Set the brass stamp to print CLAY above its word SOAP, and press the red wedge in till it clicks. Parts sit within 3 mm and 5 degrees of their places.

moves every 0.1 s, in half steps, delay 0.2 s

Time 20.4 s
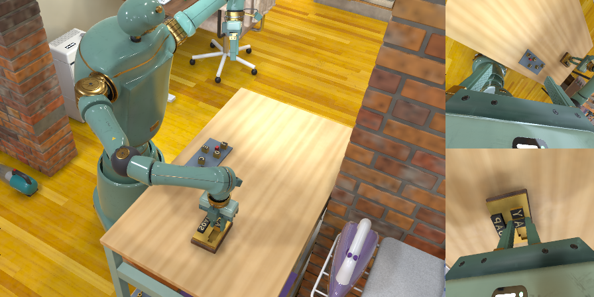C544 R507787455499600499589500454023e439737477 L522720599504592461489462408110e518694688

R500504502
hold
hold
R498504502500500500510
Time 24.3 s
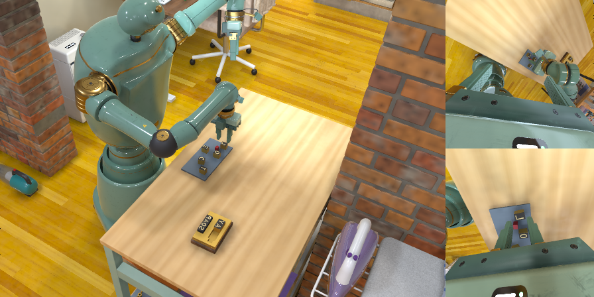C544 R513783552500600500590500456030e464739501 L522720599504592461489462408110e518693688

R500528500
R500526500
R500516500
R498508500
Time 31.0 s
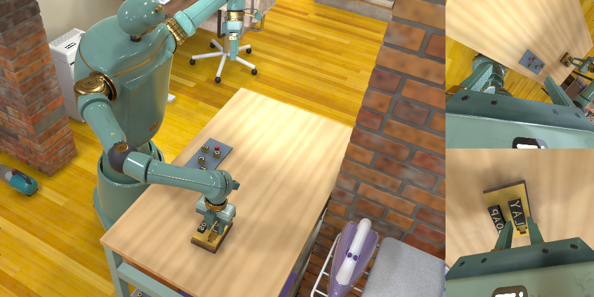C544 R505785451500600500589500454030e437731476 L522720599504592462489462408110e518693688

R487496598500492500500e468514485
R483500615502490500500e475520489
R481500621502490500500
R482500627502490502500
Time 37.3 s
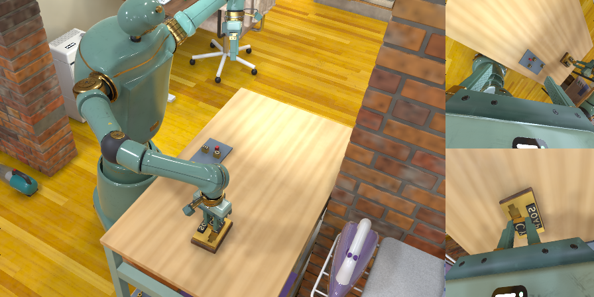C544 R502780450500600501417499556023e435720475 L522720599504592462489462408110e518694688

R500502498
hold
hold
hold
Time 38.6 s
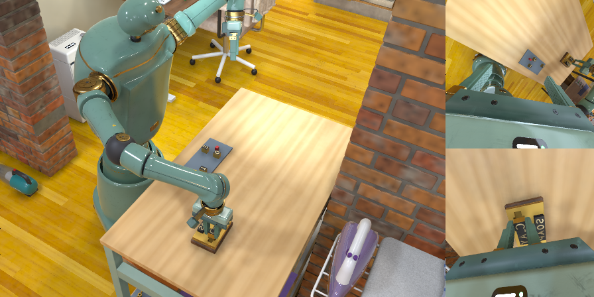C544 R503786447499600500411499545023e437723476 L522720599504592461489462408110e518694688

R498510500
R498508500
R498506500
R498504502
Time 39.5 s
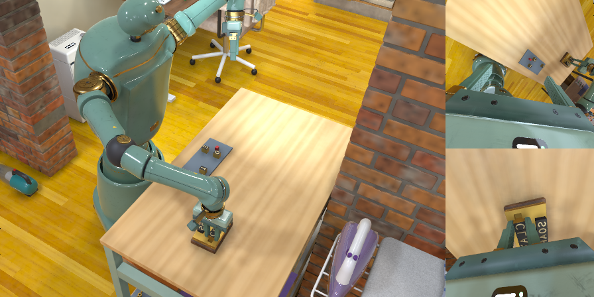C544 R503789447500600500411500545023e437725476 L522720599504592461489462408110e518694688

R498502502500500500500
hold
hold
R500496500
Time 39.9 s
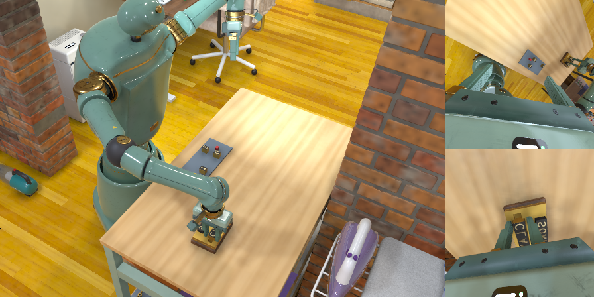C544 R503789447500600500411500545030e437725476 L522721599504592462489462408110e518694688

R500490500
R498478502
R498462504500502500500
R500460518500508500492
R501472542500518500500
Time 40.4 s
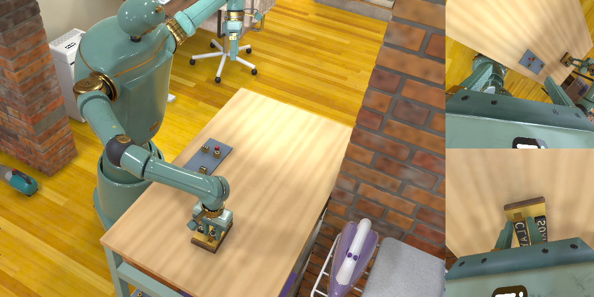C544 R503787447500600500411500545030e437724476 L522720599504592462489462408110e518694688

R499486566502532500500
R500496591502544500500
R502500608502550502500
R503500618502554502500
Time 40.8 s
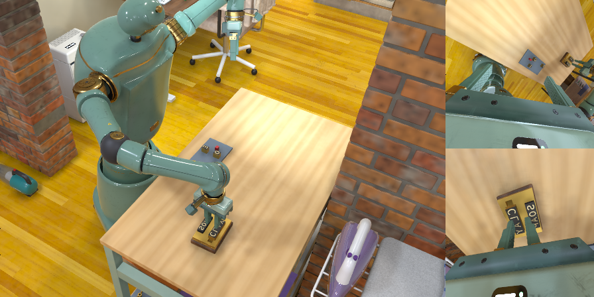C544 R503781456500600500418500557022e433720474 L522720599504592461489462408110e518694688

R503500618502556502500
R503500618502556500500
R503502620504556500500
R503502618504554502500
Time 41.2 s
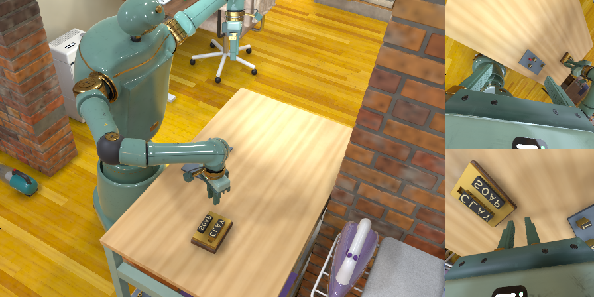C544 R504781480500600499447500585022e432720474 L522720599504592462489462408110e518694688

R503500618502554502500
R503500618502556500500
R501502619502556502500e549524529
R501500617502556502500
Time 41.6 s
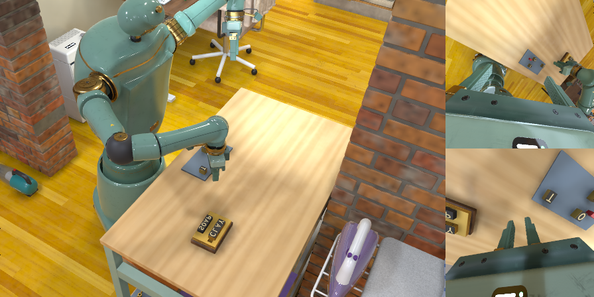C544 R504781506500600500487500599022e439722477 L522720599504592462489462408110e518694688

R503502614500554500500
R502504612500554500500
R503506598502548500500
R500506576502536500500
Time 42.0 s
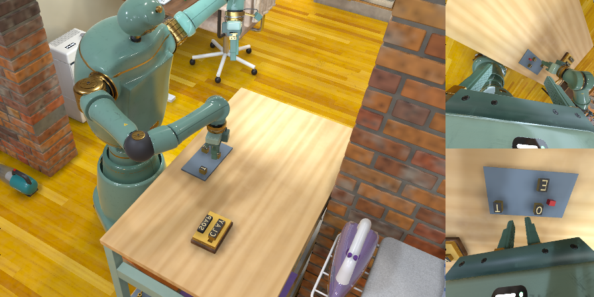C544 R505781532500600500529500596022e451727485 L522720599504592462489462408110e518694688

R499506548500524500500
R499506524500512500500
R501504508
hold
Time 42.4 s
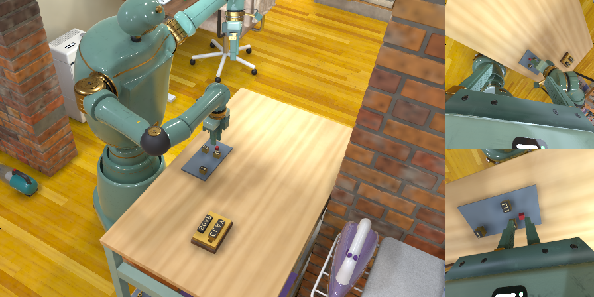C544 R505782549500600500555500583022e460730494 L522720599504592462489462408110e518694688

hold
R498500500
hold
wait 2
R500500500
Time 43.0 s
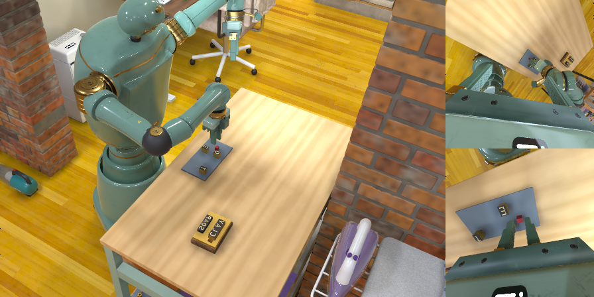C544 R505783550500600500557500582022e460731495 L522720599504592461489462408110e518694688

R498506498500502502500
R498516498
R498524498
R498528498
R500526498
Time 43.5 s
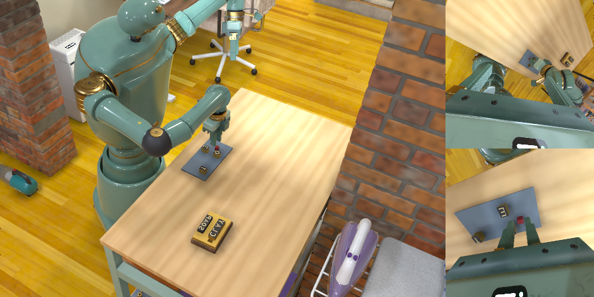C544 R505785550500600500557500582022e460732494 L522720599504592461489462408110e518694688

R500516500
R498508500
R498504500
hold
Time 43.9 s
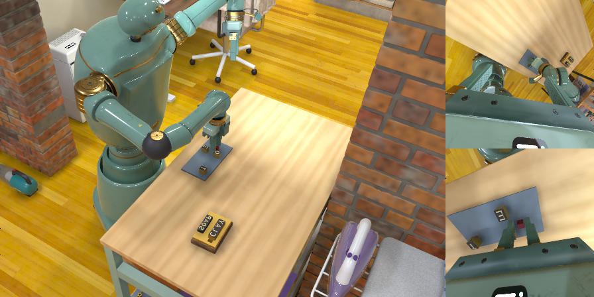C544 R505790550499600500557500582022e460735494 L522720599504592461489462408110e518694688

hold
R500498502500500500478
hold
hold
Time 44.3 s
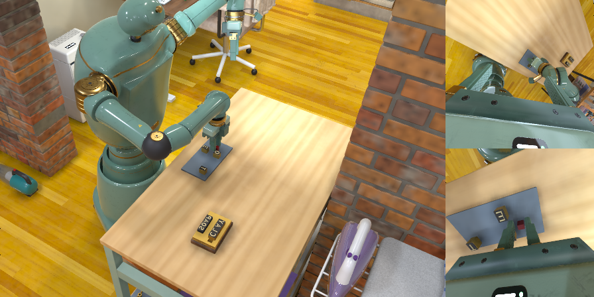C544 R505791550500600500557500582022e459736494 L522720599504592461489462408110e518694688

hold
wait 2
R498490500
R498478500
R498458498
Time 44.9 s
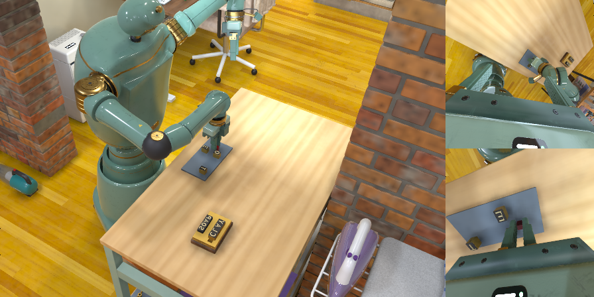C544 R505790550499600500557500582013e460736495 L522720599504592461489462408110e518694688

R500444496500498500500
R498452480500490500500
R497470458500482500500
R496486428500468500500
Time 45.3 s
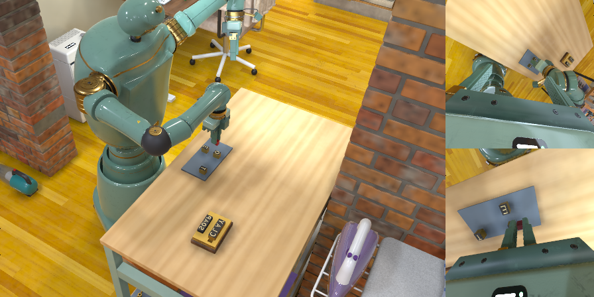C544 R505781549500600500556500583013e460730494 L522720599504592461489462408110e518694688

R495496402500456500500
R493498386500448500500
R492498378500446498500
R492498376500444498500
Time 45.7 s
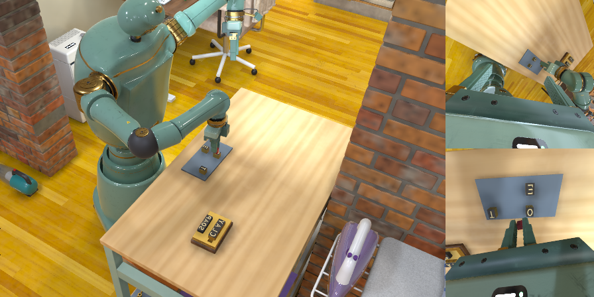C544 R505779531500600500531500595013e452725486 L522720599504592461489462408110e518694688

R492498376498442500500
R494498374498442500500
R492498376498444498500
R492498376498442498500
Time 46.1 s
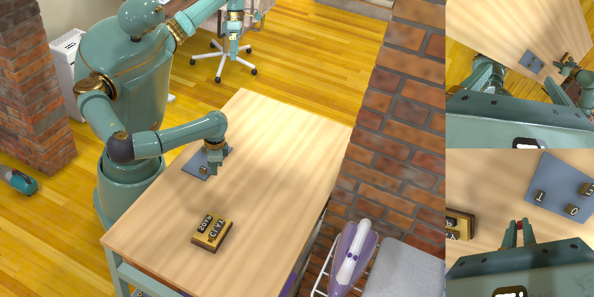C544 R503779503499600501488499599013e438721477 L522720599504592461489462408110e518694688

R492498376498442498500
R494498376498442498500
R494498374498442498500
R494500378496444498500
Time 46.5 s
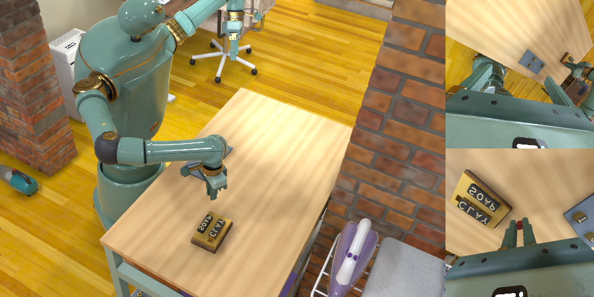C544 R502779476500600501447499585013e430719473 L522720599504592461489462408110e518694688

R495504386496446498500
R496506408496456500500
R496508432496468500500
R500508462496482500500
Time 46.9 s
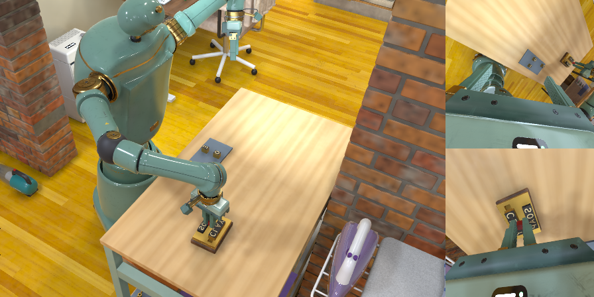C544 R500780450500600501417499556013e432719474 L522720599504592461489462408110e518694688

R500506486498492500500
R502504498
hold
hold
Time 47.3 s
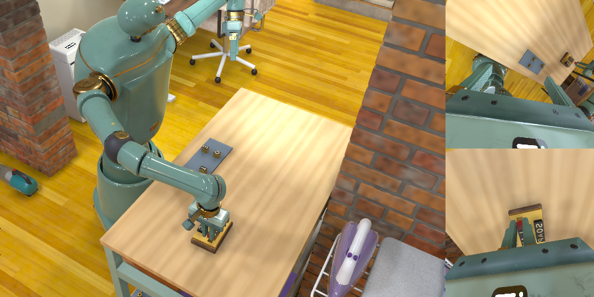C544 R500781442499600500411499546013e436721476 L522720599504592461489462408110e518694688

hold
hold
R500502502
R502508504498498500500
R502512502
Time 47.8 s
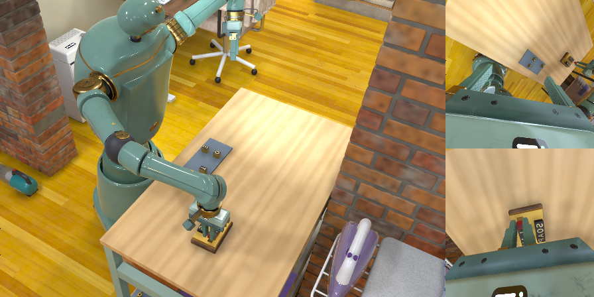C544 R500782443499600500411499546013e437721476 L522720599504592461489462408110e518694688

R500514500
R498514500
R498514502
R500512502
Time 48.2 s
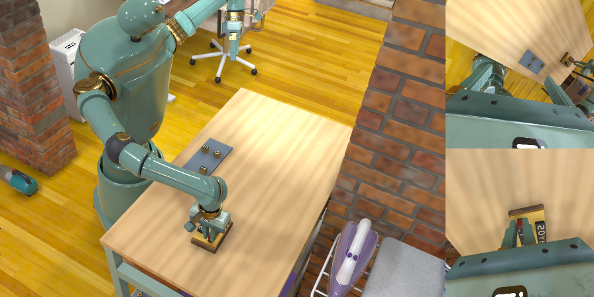C544 R501785443499600499411500545013e437722476 L522720599504592461489462408110e518694688

R500512500
R500512500
R498510502
R500508502
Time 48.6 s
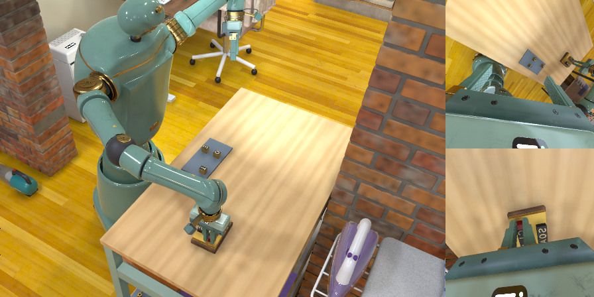C544 R501788443499600499411500545013e437724476 L522720599504592461489462408110e518694688

R500510502
R500514500
R500518500500500500500
R500520500
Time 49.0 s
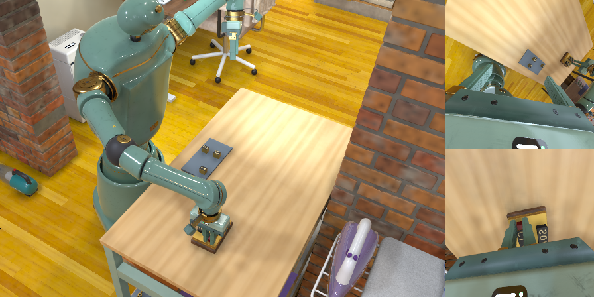C544 R501788443500600499411500545013e437725476 L521720599504592461488462408110e518694688

R500520502
hold
R500520502
hold
hold
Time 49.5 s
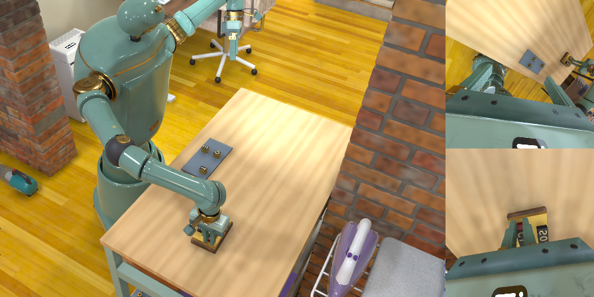C544 R501789443500600498411501545013e437725476 L521720599504592461488462408110e518694688

R500512502
R500504502
R500498502
R500494502
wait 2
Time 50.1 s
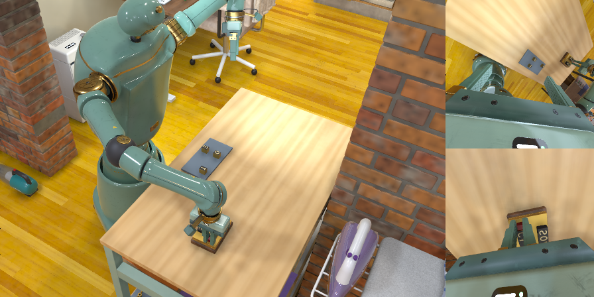C544 R501789443499600499411500545013e437725476 L522720599504592462489462408110e518694688

R500494502500500500510
R500494502500500500507
hold
hold
R498496500
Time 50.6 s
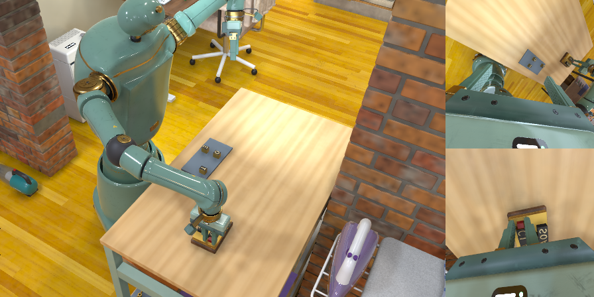C544 R501788443499600499411500545020e437724476 L522720599504592461489462408110e518694688

R498486500
R498466500
R498444500
R496428504500500500540
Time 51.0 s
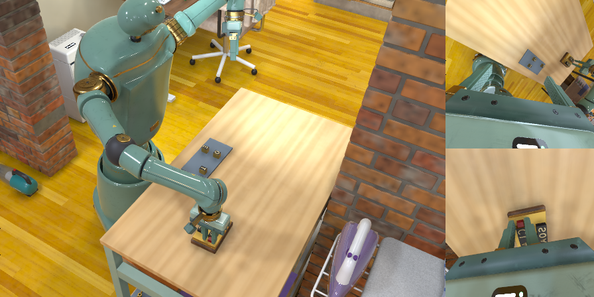C544 R501786443499600499411500545020e437724476 L522720599504592462489462408110e518694688

R493424511500500500540
R490426517500500500540
R489430523500500500540
R487446526500500500539
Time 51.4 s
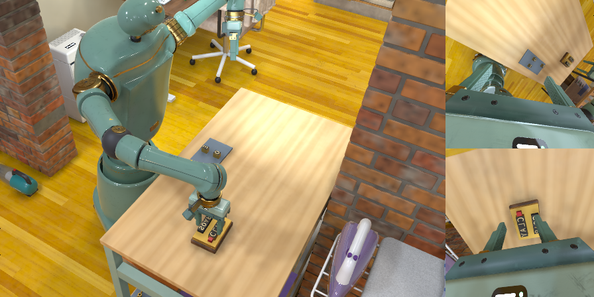C544 R500771444500600499411500545070e435716476 L522720599504592461489462408110e518694688

R489470523
R492488515
R495496507
hold
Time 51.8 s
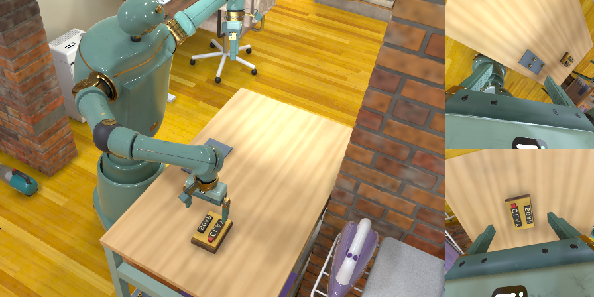C544 R498761449500600498411501545110e431709475 L522720599504592461489462408110e518694688

hold
hold
hold
hold
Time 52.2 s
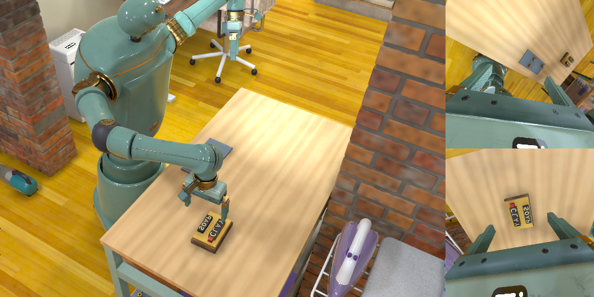C544 R498761450500600498411501545110e430709475 L522720599504592461489462408110e518694688

hold
hold
hold
hold
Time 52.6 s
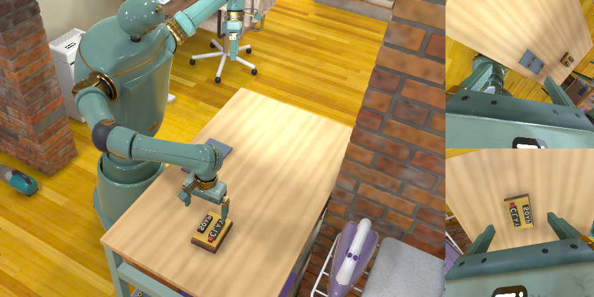C544 R498761450500600498411501545110e430709475 L522720599504592461489462408110e518694688

done
